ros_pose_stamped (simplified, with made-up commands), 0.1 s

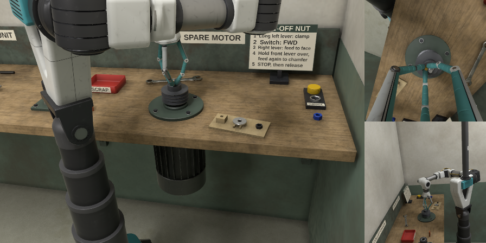R 388 116 108, 5 1 -100, 78 62 4, 5, tips 0 -7 199, 10 6 199, -8 4 200. Base. Camera -168 -813 598, 46 73 -51, 83 -56 -6
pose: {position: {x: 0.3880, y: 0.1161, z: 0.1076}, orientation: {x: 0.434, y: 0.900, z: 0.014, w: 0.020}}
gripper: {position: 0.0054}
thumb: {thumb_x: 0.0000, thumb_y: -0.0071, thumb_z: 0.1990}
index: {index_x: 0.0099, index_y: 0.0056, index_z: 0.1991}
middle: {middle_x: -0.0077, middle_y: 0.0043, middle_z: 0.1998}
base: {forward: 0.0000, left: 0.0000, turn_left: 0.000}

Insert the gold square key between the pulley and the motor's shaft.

gripper: {position: 0.0072}
thumb: {thumb_x: 0.0000, thumb_y: -0.0087, thumb_z: 0.1989}
index: {index_x: 0.0110, index_y: 0.0060, index_z: 0.1991}
middle: {middle_x: -0.0087, middle_y: 0.0048, middle_z: 0.1997}
base: {forward: -0.0001, left: 0.0001, turn_left: 0.000}
